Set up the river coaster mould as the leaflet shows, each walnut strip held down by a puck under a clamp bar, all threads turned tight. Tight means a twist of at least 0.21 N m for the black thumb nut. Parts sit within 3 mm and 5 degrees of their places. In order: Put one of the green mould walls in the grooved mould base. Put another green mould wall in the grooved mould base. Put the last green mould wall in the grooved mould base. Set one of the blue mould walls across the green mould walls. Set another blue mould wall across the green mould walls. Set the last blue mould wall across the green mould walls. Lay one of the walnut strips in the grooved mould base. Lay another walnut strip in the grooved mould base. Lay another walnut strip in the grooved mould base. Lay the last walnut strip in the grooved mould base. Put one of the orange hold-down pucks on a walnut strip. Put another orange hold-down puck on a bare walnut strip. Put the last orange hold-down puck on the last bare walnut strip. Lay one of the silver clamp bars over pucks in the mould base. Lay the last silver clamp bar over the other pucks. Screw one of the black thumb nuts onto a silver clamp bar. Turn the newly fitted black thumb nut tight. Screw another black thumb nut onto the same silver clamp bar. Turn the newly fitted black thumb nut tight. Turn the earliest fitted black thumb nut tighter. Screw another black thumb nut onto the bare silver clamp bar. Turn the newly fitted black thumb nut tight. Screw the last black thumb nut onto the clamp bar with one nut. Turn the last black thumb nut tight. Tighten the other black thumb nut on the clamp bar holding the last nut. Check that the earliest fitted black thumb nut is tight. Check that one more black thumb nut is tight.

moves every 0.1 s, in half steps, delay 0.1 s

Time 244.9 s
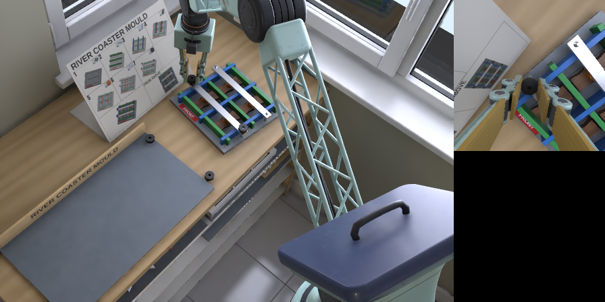C556 R502848558500600500598500480029e544693472

R500500500500582500500
R500500500500582500500
R500500502500584500500
R500500502500584500500
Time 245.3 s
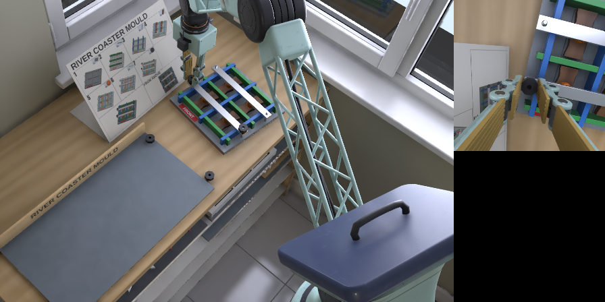C556 R502848558500600500568500427029e544693472

R500500502500582500500
R500500500500582500500
R500500500500582500500
R500500500500584500500
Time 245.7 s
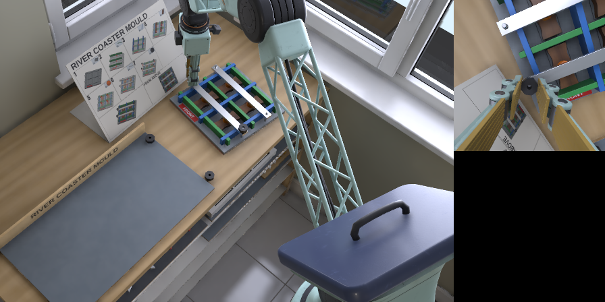C556 R502848558500600500514500401029e544694472

R500500500500584500500
R500500500500582500500
R502500500500582500500
R502500500500580500500
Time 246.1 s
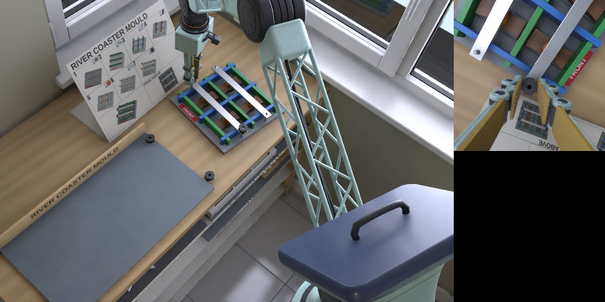C556 R502848558500600500454500411029e544694472

R500500500500556500500
R500500500
R500500500500504500500
hold
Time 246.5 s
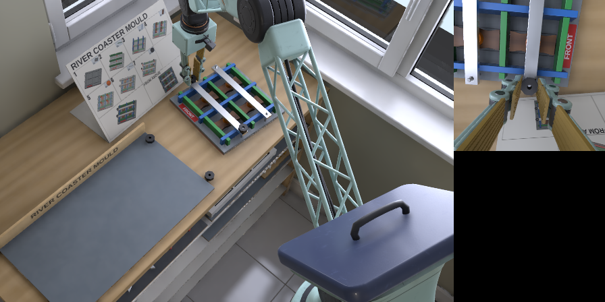C556 R502848558500600500423500437029e544694472

R500500500500500500510
R500500500500500500509
hold
hold
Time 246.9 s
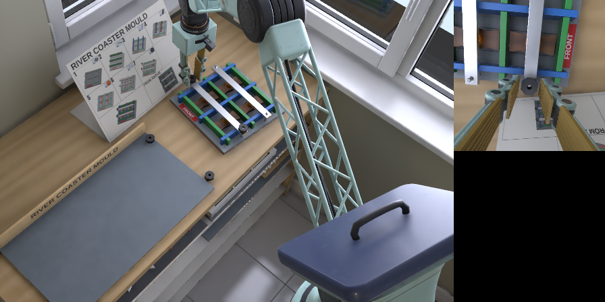C556 R502848558500600500422500437038e544694472

R500500500500498500500
R500500500500472500500
R500500500500440500500
R500500500500420500500
R500500500500416500500
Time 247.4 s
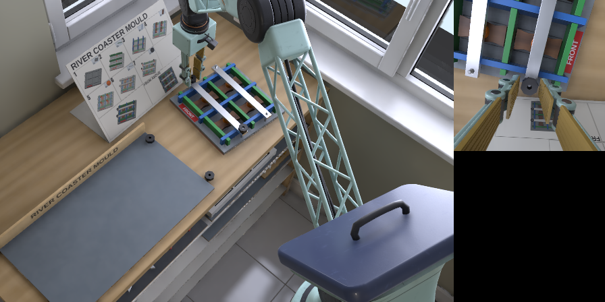C556 R502848558500600500444500417038e544694472

R500500500500416500500
R500500500500418500500
R502500500500418500500
R502500500500418500500
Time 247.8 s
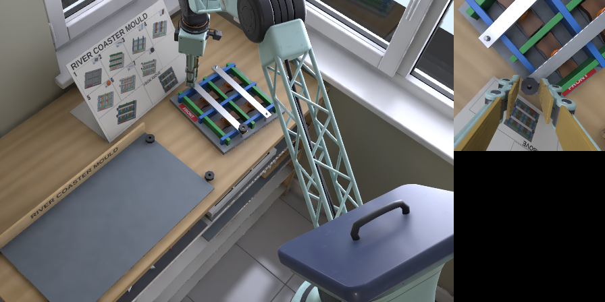C556 R502848558500600500495500400038e544694472

R500500500500418500500
R498500500500418500500
R500500500500416500500
R500500500500416500500
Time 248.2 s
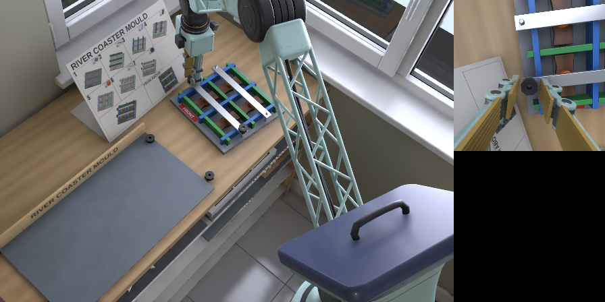C556 R502848558500600501553500415038e544693472

R500500500500418500500
R500500500500418500500
R500500500500418500500
R500500500500418500500
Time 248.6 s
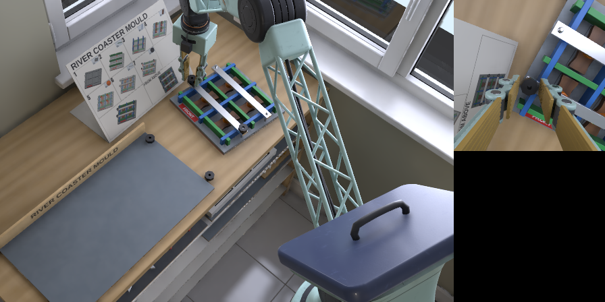C556 R502848558500600500595501469038e544693472

R500500500500418500500
R500500500500418500500
R500500500500418498500
R500500500500416498500
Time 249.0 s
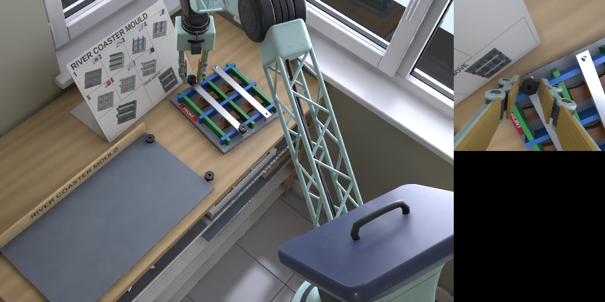C556 R502848558499600500596501529038e544694472

R500500500500416500500
R500500500500418500500
R500500500500418500500
R500502500500418500500
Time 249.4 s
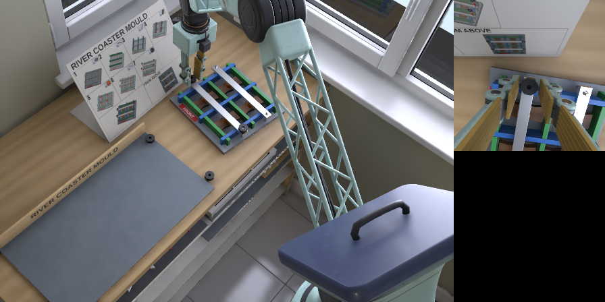C556 R502848558500600500561500579038e544694472

R502500500500418500500
R500500500500418500500
R500500500500418500500
R500500500500418500500
